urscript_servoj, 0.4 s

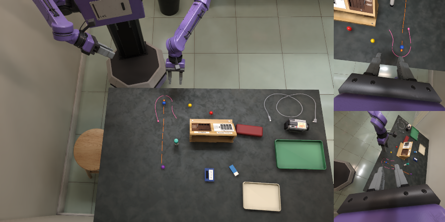R joints 170 10 24 91 45 -66 91, 502 -11 428, 21 69 -70, 83 25 50, 30. L joints -51 116 -132 116 65 59 24, 559 259 137, 52 -13 -84, -26 -97 -1, 45. Torso joints 689. Base. Camera 1164 179 1447, -32 0 -95, 18 98 -6
servoj([2.9596, 0.1749, 0.4216, 1.5884, 0.7859, -1.1598, 1.5874]) # right
rq_move(172) # right
servoj([-0.8973, 2.0278, -2.3087, 2.0277, 1.1315, 1.0316, 0.4138]) # left
rq_move(133) # left
set_torso([0.689])
set_base([0.000, 0.000, 0.0000])

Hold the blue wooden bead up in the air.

servoj([2.9607, 0.1739, 0.4232, 1.5874, 0.7873, -1.1617, 1.5902]) # right
servoj([-1.1290, 2.3491, -2.2613, 1.8259, 1.0764, 0.8398, 0.7023]) # left
set_torso([0.688])
set_base([0.000, 0.000, 0.0003])
